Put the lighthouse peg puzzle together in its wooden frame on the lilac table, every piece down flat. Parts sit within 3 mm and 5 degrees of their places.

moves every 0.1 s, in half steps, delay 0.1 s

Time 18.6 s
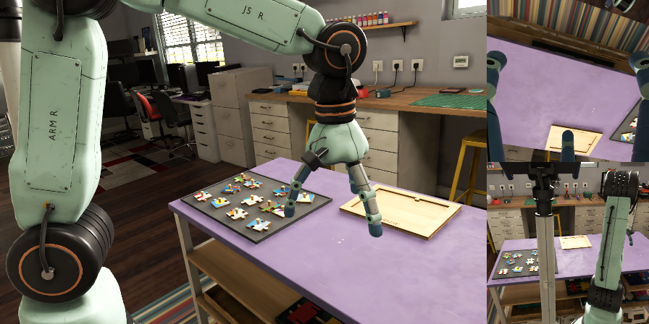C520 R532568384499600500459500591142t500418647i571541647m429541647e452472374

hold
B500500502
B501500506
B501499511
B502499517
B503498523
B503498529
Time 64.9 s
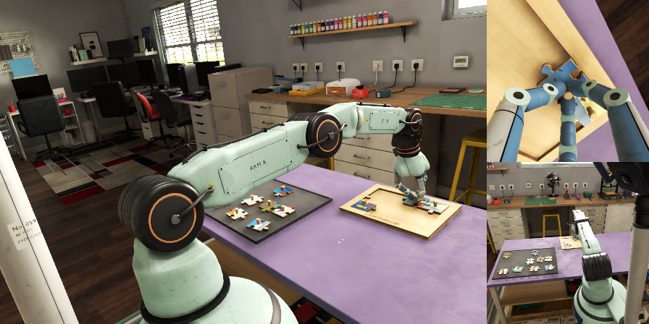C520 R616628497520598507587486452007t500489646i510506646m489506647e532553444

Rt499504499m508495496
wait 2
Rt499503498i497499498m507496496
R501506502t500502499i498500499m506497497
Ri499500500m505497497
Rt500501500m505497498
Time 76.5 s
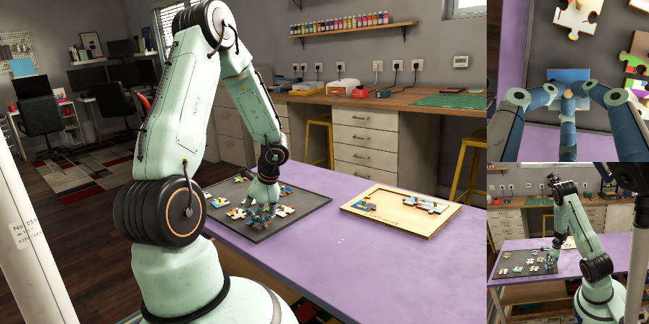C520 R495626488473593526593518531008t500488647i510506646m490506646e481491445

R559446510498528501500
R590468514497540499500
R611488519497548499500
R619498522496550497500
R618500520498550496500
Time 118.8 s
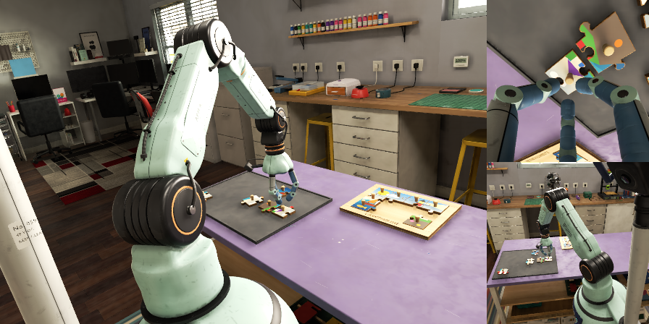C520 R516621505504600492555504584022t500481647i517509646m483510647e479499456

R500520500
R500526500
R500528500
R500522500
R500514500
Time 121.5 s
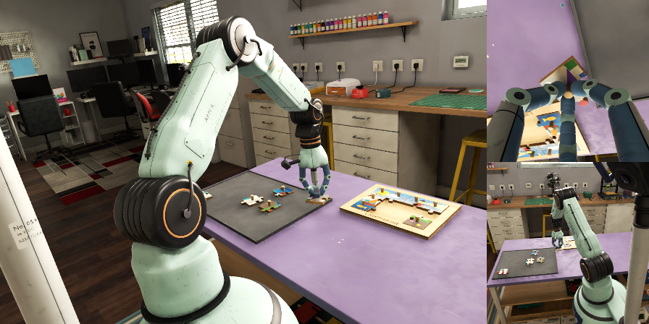C520 R545616497506600495512504599007t500489646i511506646m490506647e491500450

R620500466500446500500
R620500466502446499500
R618500467501446497500
R618500467499448498500
R618500467499448498500
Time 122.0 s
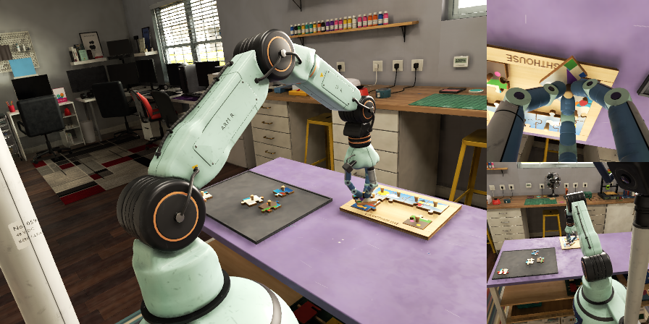C520 R578616488507600499462504592007t500489646i511506646m490506647e510509445

R620500467502446499500
R616502468502446499500
R608504469499446498500
R589516477499452498500
R563532483501464497500
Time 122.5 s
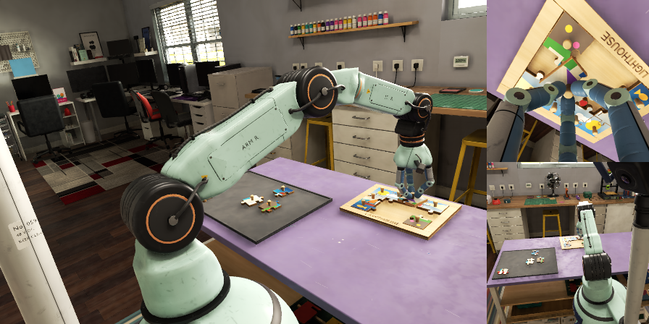C520 R609617479506600502422503563007t500489646i511506646m490505647e529528438

R536536491501478497500
R516530496
R504520500
hold
hold
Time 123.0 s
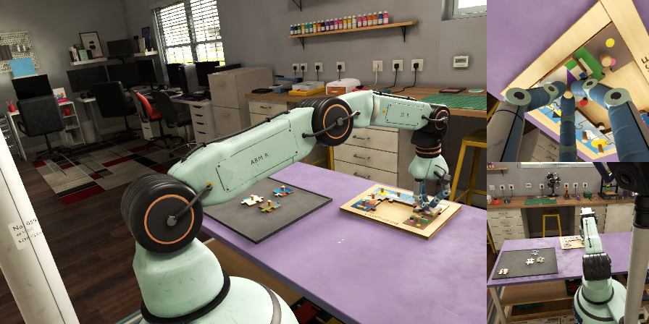C520 R616624477506600503414503551007t500489646i511506646m490505647e536544436

hold
R501504502501498502500
R501506502504496503500
R501506502
R500504500
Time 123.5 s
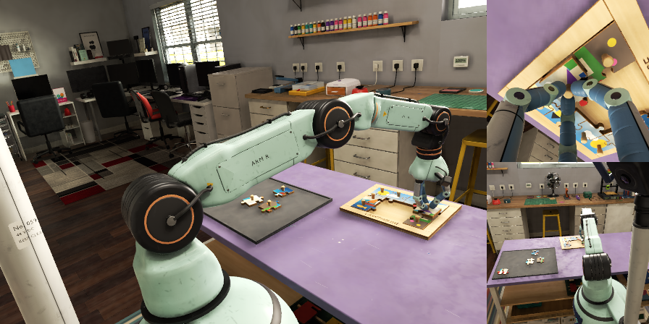C520 R616625477505600505413502550007t500489646i511506646m490505647e537545436

R500504500
R500506500
R500508500
R500510500
R500510500
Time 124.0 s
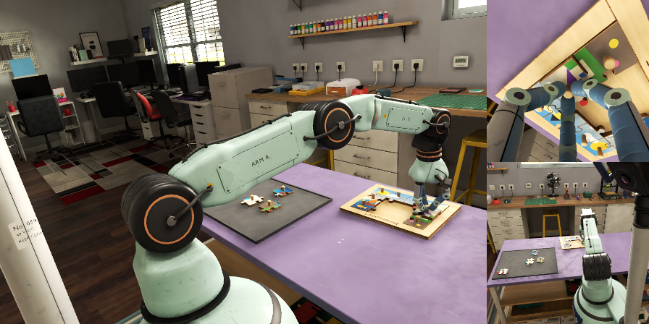C520 R616627477505600505413502550007t500489646i511506646m490505647e537545436

R500510500
R501510502
hold
R500500500
hold
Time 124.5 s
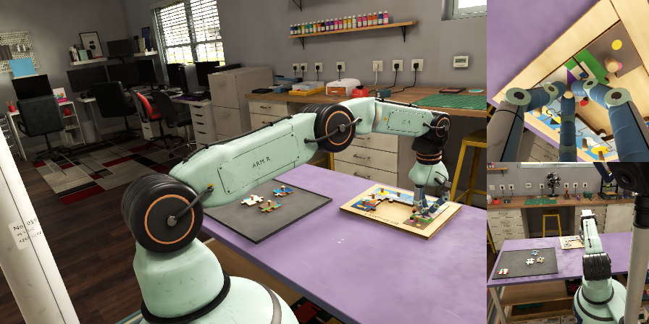C520 R616629478505600505413502550007t500489646i511507646m491506646e537547436

hold
hold
Rt500502499i497498498m503498498
R500500500t500499500i499500500m501500500
Rt500498500i502501500m498501500
Rt500496500i504502500m496502500
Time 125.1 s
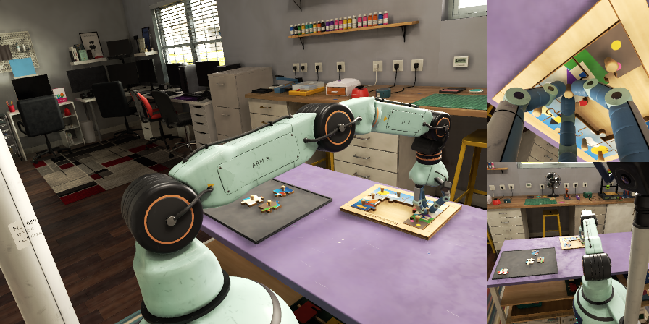C520 R616629477505600505413502550009t500488646i512507646m490506647e537547436

Rt500494500i505503500m494504500
hold
Ri502501500
hold
R500492500
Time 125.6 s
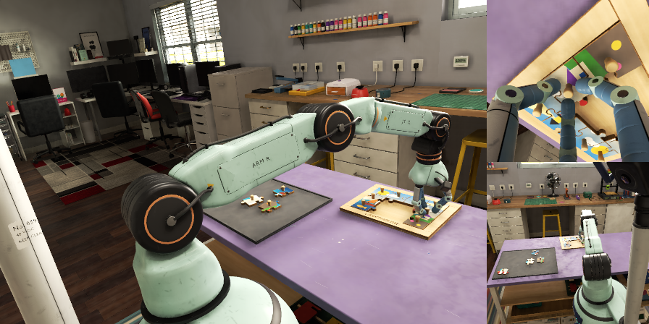C520 R616629477505600505413502550022t500481646i517510646m484509647e537547436

R500474500
R483460506500502500500
R454454519498510501500
R423462533499518503500
R398480546499526503500
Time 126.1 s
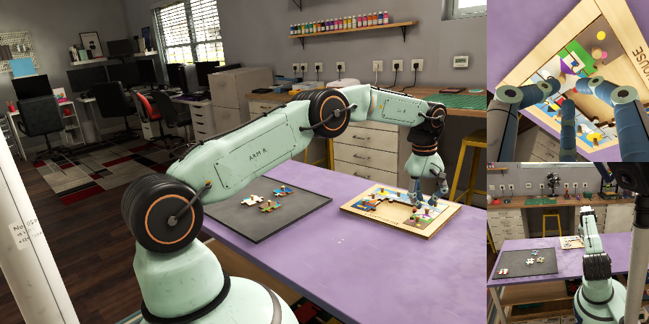C520 R611621479505600504415502553022t500481646i517510646m484510647e533537437

R384494550499532503500
R381500552499534503500
R382500551499532503500
R382500551499532503500
R382500550499534503500
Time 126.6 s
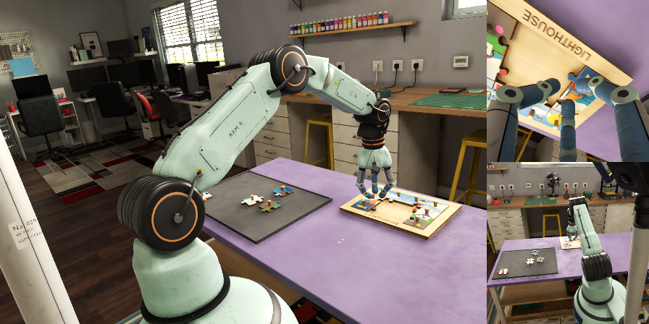C520 R581619493505600503433501574022t500481646i517509646m484510647e515515446

R383500549500532504500
R384500550500532504500
R385500552499532503500
R381500552499534503500
R382500551499534503500
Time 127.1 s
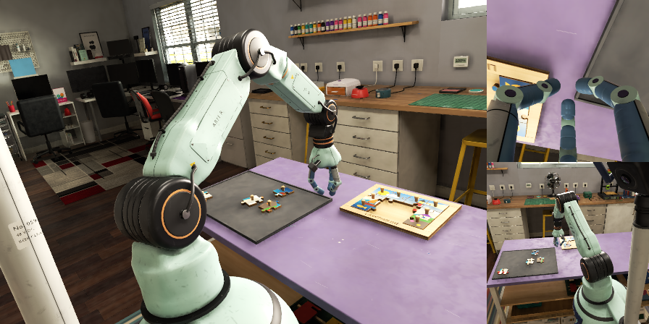C520 R549619507504600501460501591022t500481646i517509646m484510647e496507454

R382500551499532503500
R381500552499532503500
R381500552499534503500
R382500551499534503500
R382500551499532503500
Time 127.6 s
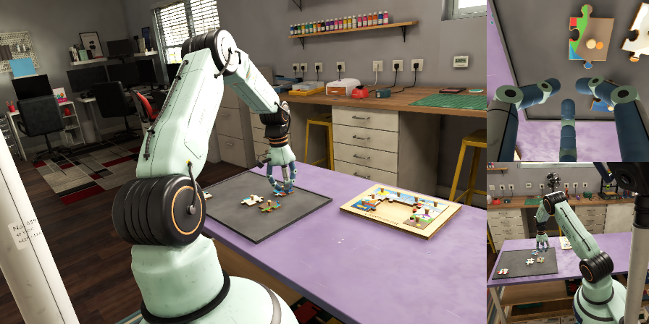C520 R516619521503600499490502599022t500481646i517510646m484510647e479505460

R381500552498532501500
R382500551500532500500
R382500550501534502500
R383500549499534503500
R384500550498532501500
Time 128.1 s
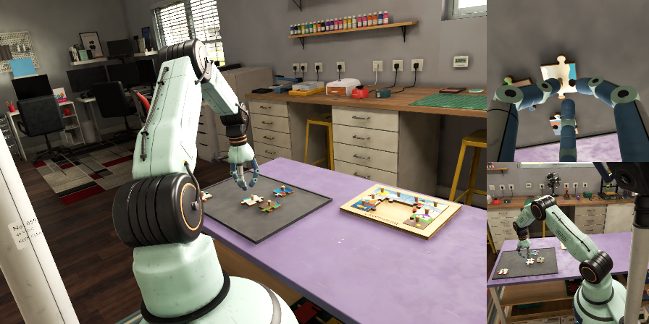C520 R484619535503600497521502598022t500481646i517510646m484510647e464508466

R386500549498532501500
R390500548500534500500
R406502541500530500500
R421504534501522502500
R443506525501514502500
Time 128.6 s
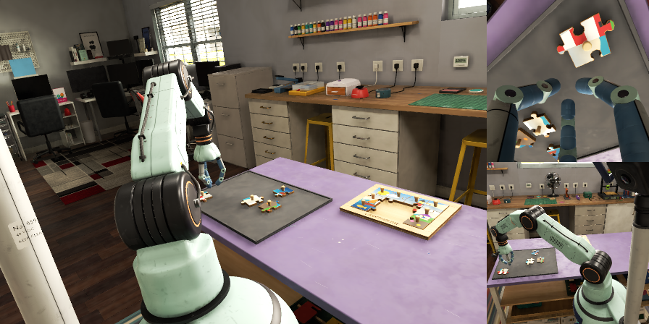C520 R454619548503600495550503587022t500481646i517510646m484510647e450519472

R463510516
R481510507
R495504503
hold
hold
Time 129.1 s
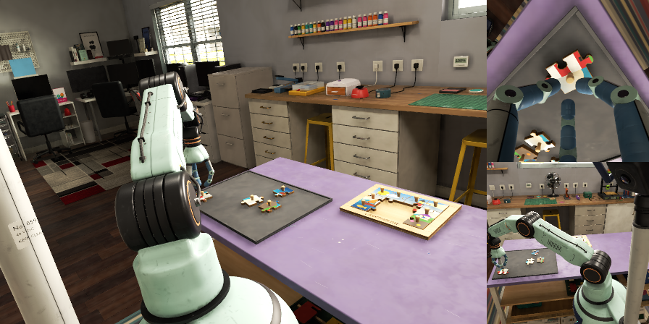C520 R445621552502600495555503584022t500481646i517510646m484510647e447525475

R501512502
R501522502
R501528502
R500528500
R498524501
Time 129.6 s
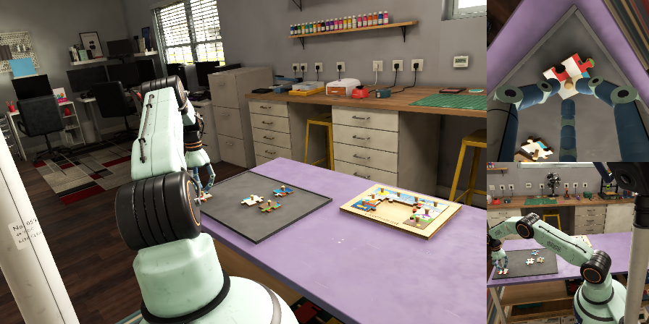C520 R445625552502600495555504584022t500481646i517510646m484510647e447527476

R500516500
R500508500
hold
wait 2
Rt500504500i496498500m505497499
Rm505497499
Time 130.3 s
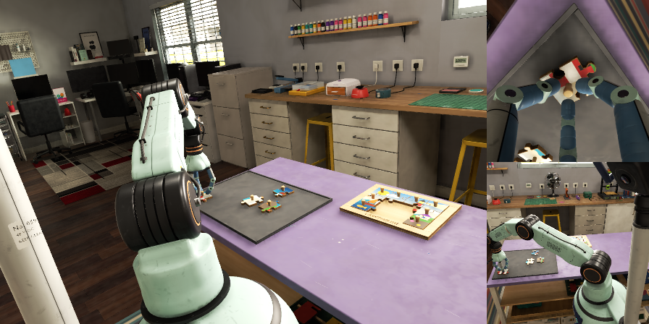C520 R445628552502600495555503584022t500481646i517510646m484510647e447529476

Rt500504500i496498500m504497500
Rt500504500i496498500m503498500
Rt500504500i496498500m503498500
Rt500504500i496498500m504498500
Rt500499500i500499500m504498500
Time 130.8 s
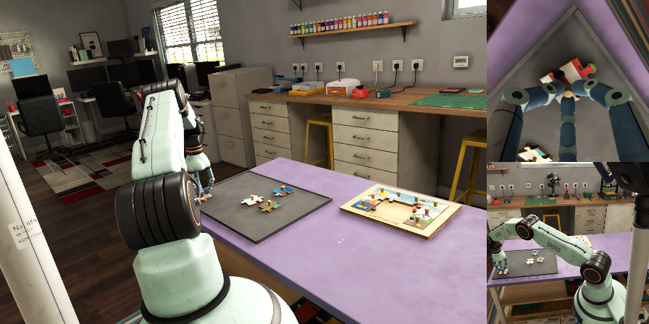C520 R445628552502600495555503584010t500487647i512507647m489506646e447529476

Rt500502499i496497498m503498498
Rt500506497i492495496m506496496
Rt500505498i494497497m503498497
R500492500i495498497
R500476500m504498498
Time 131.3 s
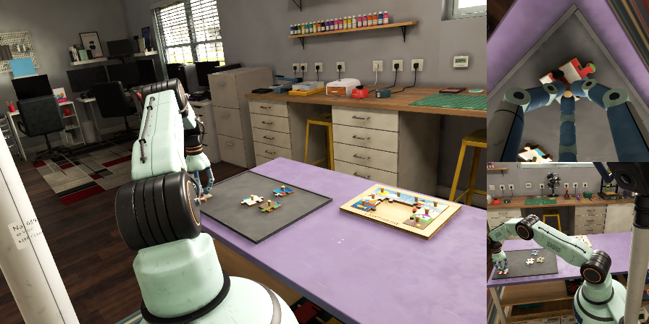C520 R445628552502600495555503584008t500488647i510506647m490506646e447529476

R513458495500496500500
R537444485500488500500i496496498
R567448472500480500500
R594472463500472500500
R610492457500466500500i495497497
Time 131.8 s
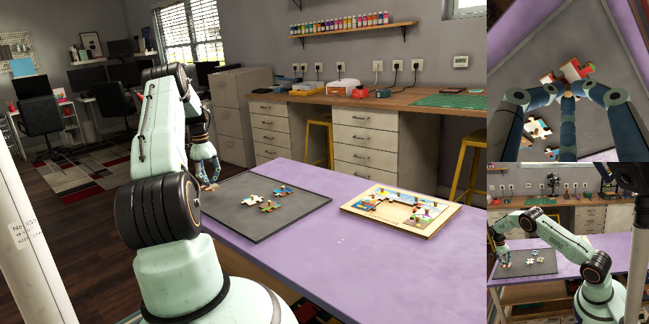C520 R455617548502600496545503589008t500488647i511506647m490506646e450519472

R617500456499464498500t500505498i494496497m505497497
R619500455499464498500t500505497i493496496
R614500455499464498500
R618500453499464498500m505496497
R616500454500464500500t500505498
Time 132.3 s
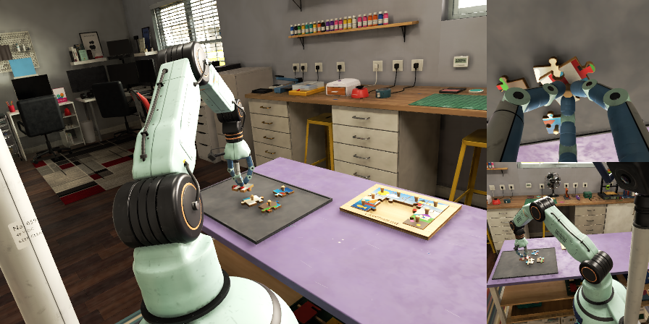C520 R487616536503600496512503599007t500488646i510506646m490506646e464509466

R614500455500464500500
R616500454499464498500
R616500454499464498500
R617500456499464498500
R615500457499464498500
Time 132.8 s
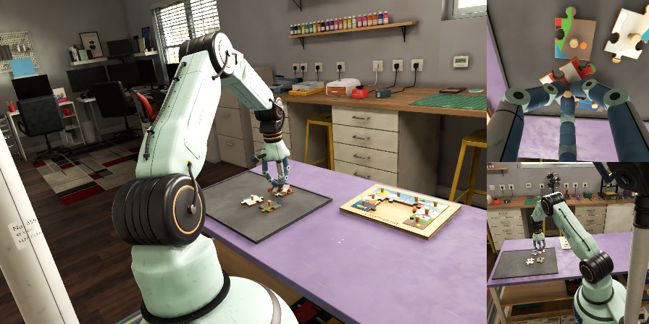C520 R519616523504600498478503598007t500488646i510506646m490505646e479506461

R616500454499464498500
R614500455499466498500
R614500455502464499500
R616500454502464499500
R618500453499464498500
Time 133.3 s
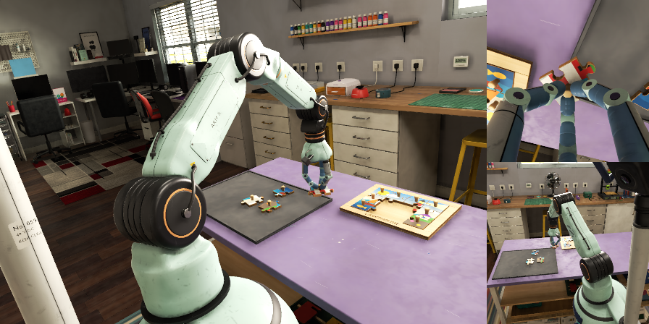C520 R550616510504600500447502585007t500488646i510506646m490505646e496508456

R615498457499464498500
R616498454499464498500
R616500454499464498500
R618500453501464497500
R612502456502464499500i495495497m506497497
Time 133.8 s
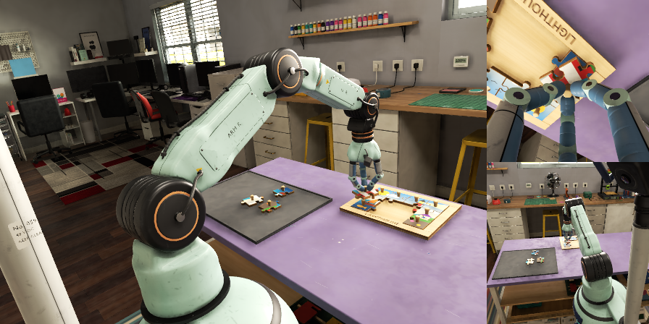C520 R582616498504600500422503562007t500488646i510506646m490505646e514518449

R605504460500464500500
R586514467499468498500
R564530476501476497500
R539536484501486497500
R517532494499494498500
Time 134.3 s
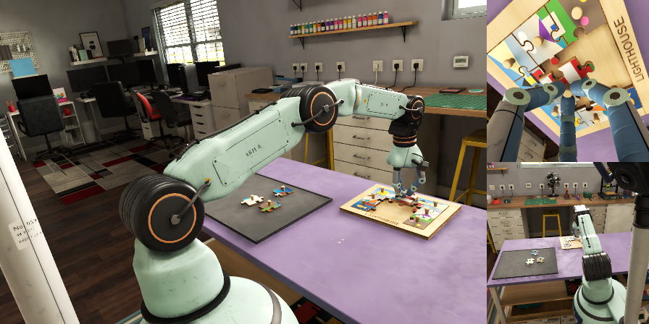C520 R605621488503600502407502538007t500488646i511506646m491505646e530538443

R504520500
R501510502
R500502500502500499500
hold
hold
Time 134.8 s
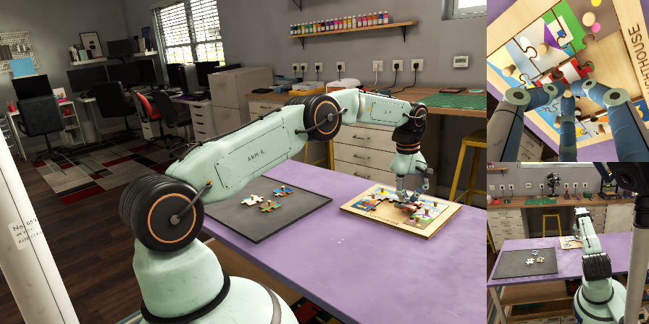C520 R607625488504600502407503536007t500488646i511506646m491505646e532543442

hold
R499502503496504500500
R499504503493508499500
R499504503496506500500
R498504501
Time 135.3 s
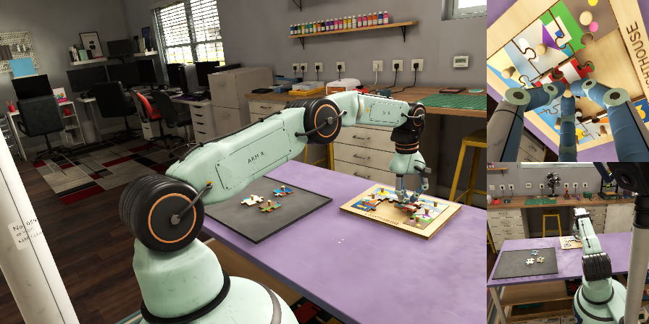C520 R606625488504600499408504539007t500488646i511506646m491505646e532545443

R500504500
R500506500i494497496m505496497
R500508500
R500510500
R500510500
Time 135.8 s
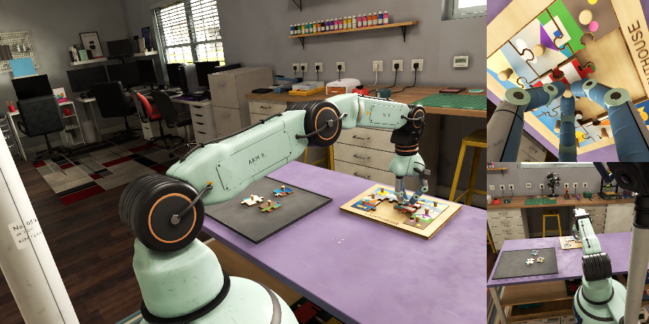C520 R606627488504600499408504540007t500488646i510506646m490505646e532546443

R500510500i495497498m504497498
R500508500t500504498i496497498m503498498
hold
Ri496497498m503497498
hold
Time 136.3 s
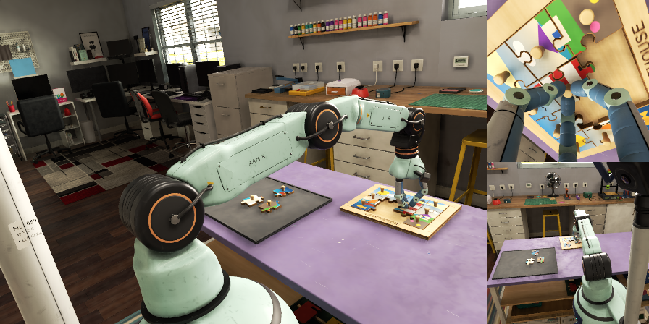C520 R606628488504600499408504540008t500488646i511506646m490506646e532547443

hold
Rt500502499i498498499m502499499
Rt500501500i499500500m500501500
Rt500498500i502501500m498501500
Rt500496500i504502500m496502500
Rt500494500i505503500m495503500
Ri504502500
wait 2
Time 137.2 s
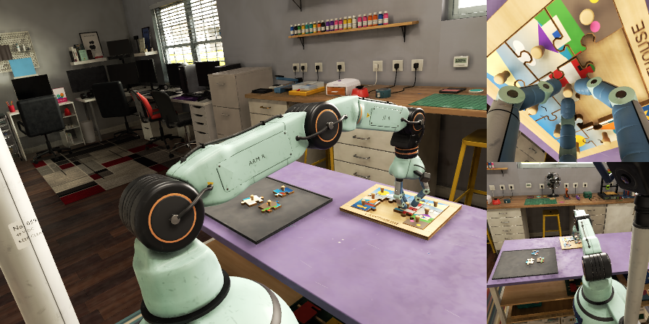C520 R606628488504600499408504540019t500482647i516509646m485509646e532547443

R500492500m499500500
R500478500
R485464506500506500500
R460454514500516500500
R431460527500526500500
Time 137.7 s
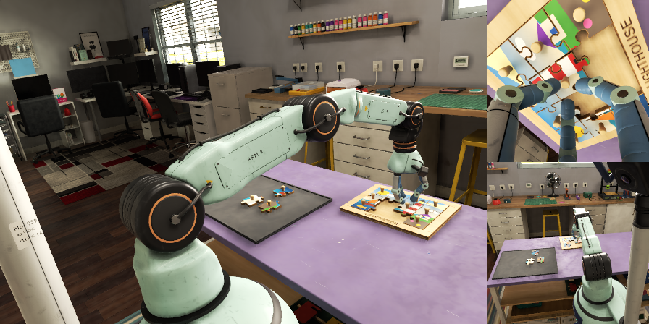C520 R604623489504600499410504543022t500481647i516510646m484509646e531543443

R402480537500536500500
R387494542501544502500
R382498542501546502500
R385500543501546502500
R385500543501546502500
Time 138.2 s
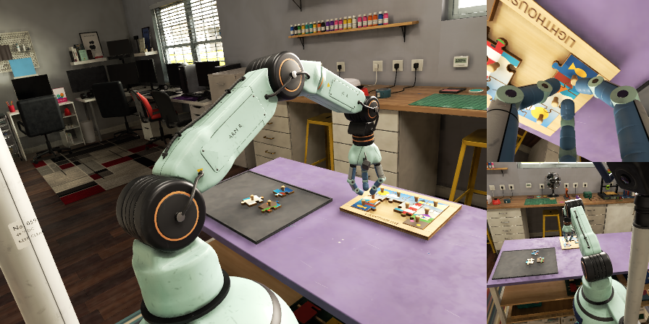C520 R576619500504600498431504573022t500481647i516510646m484509646e515520450

R383500544501546502500
R382500542501546502500
R384500541501546502500
R383500544501546502500
R385500543499544503500
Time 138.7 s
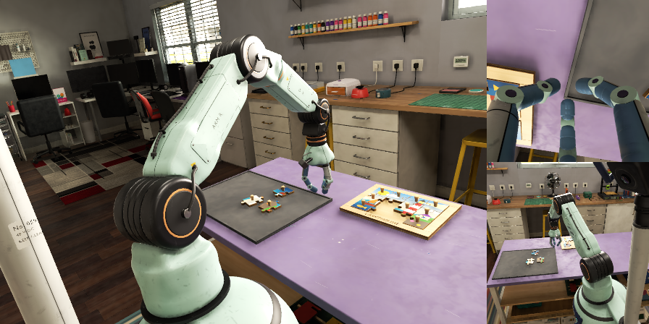C520 R544619512503600498469503595022t500481647i516510646m484509646e497510456

R387500542501544502500
R385500543501546502500
R383500544501546502500
R389500541500546500500
R396500538500546500500
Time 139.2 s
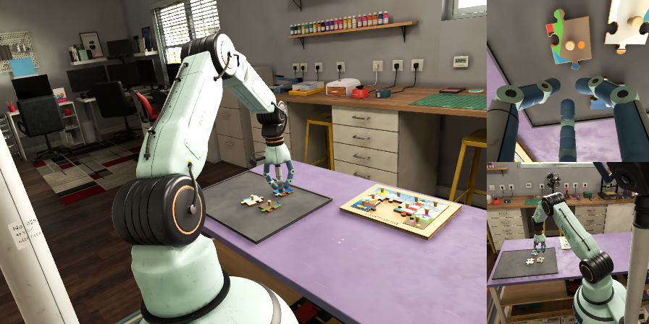C520 R513619524502600497511502599022t500481647i516510646m484509646e480506461

R409500533501542502500
R426504527501532502500
R447508520501520502500
R466510513
R483508506
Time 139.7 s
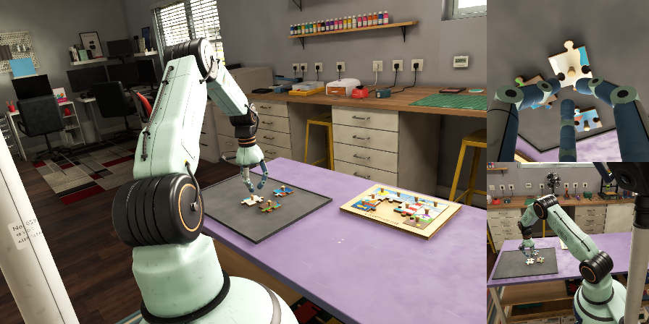C520 R493620531502600497539502592022t500481647i516510646m484509646e469507465

R495504503
R498502501500500500500
R500500500
hold
R502504499
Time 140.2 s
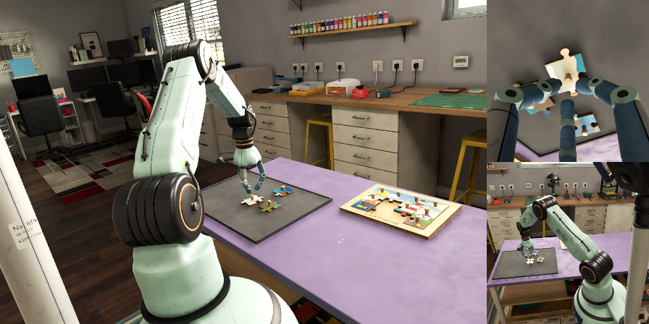C520 R491621532502600497539502592022t500481647i516510646m484509646e468508465

R502514499
R500524500
R498530501
R500526500
R500518500
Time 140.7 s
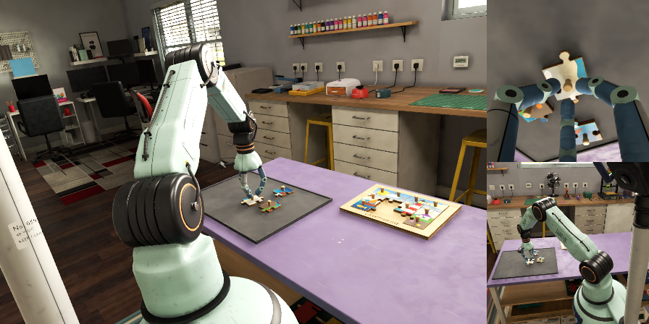C520 R491626531501600497539503592022t500481647i516510646m484509646e468511467

R500512500
hold
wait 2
Rt500505500i496498500m504498500
hold
Rt500505500i496498500
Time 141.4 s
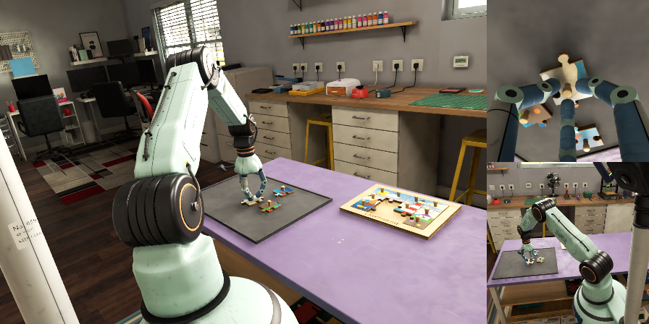C520 R492628532502600497539502592020t500482647i516509646m484509646e469512468

Rt500505500i496497500m504498500
Rt500505500i496497500m504498500
Rt500505500i496497500m504498500
Rt500502499i498499499m501499499
Rt500505497i494496496m505497497
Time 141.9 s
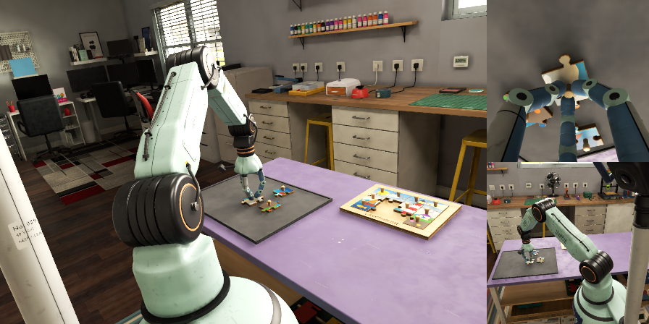C520 R492628532502600497539502592008t500489647i511506647m489506647e469512468

Rt500506496i492495495m507496496
Ri493496496
R500492500
R502476499
R515456494500494500500
R540442486500482500500
R573450476500466500500
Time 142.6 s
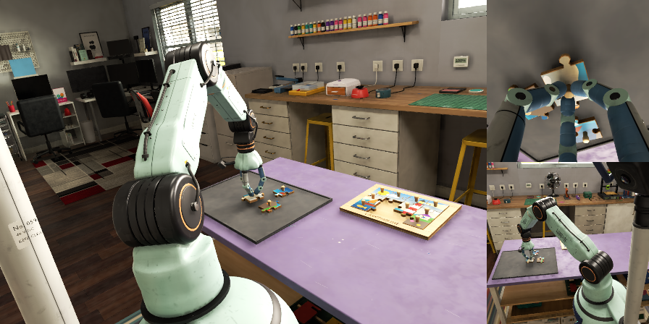C520 R493623531502600497538502593007t500490646i511506647m489506646e469509466

R603472469500452500500
R621492465500444500500
R625500463500440500500
R625500463499440498500
R622500462499440498500
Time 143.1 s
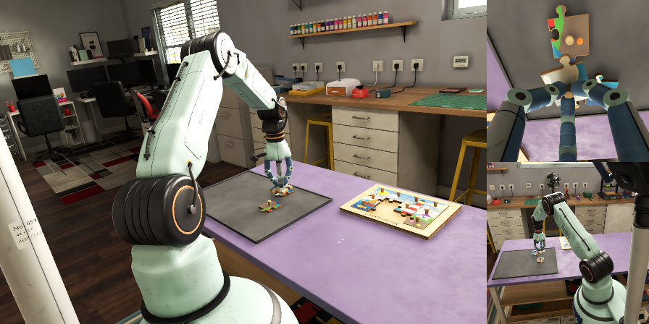C520 R520616523502600498494502600007t500490646i511506647m489506646e482506460

R622500462499440498500
R627500462501440497500
R627500462502440499500
R622500462500440500500
R625500463499440498500
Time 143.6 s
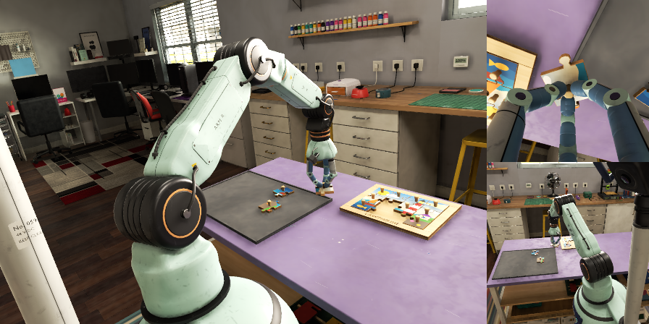C520 R554616512502600500442501581007t500490646i511506647m489506646e500512456

R623500464501440497500
R619502464501440497500
R614504464499440498500
R595514471499448498500
R569530481502460499500
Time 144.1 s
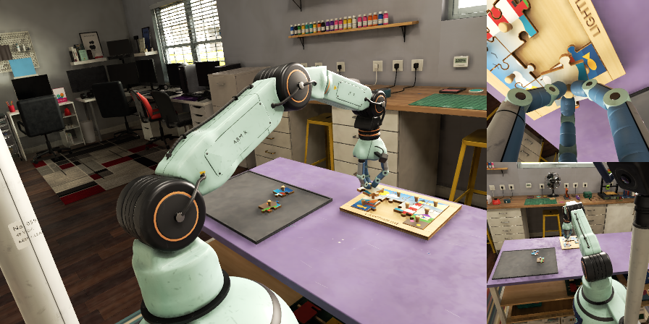C520 R587616502502600501407501536007t500490646i511506647m489506646e520529450

R543538487502474499500
R520534494
R504520500
R501510502499500498500
hold
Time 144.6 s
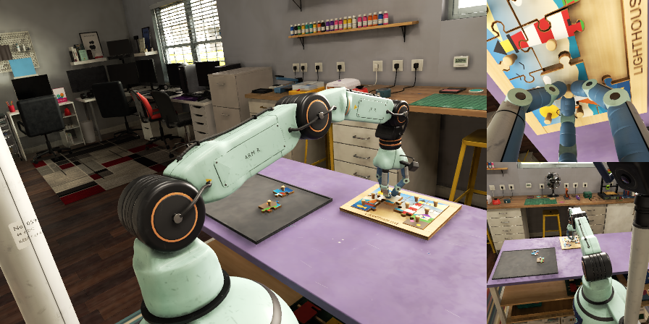C520 R597624499501600502401501517007t500490646i511506647m489506646e528543448

hold
Rt500504498i493495496m507497496
hold
hold
R500500500499500503500
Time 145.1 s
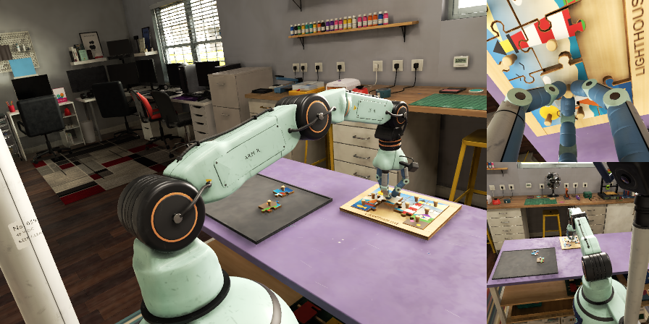C520 R598625499502600501401502517007t500489646i511506647m490506646e528543448

R502502499498498505500
R502506499500498504500
hold
R500504500
R500506500
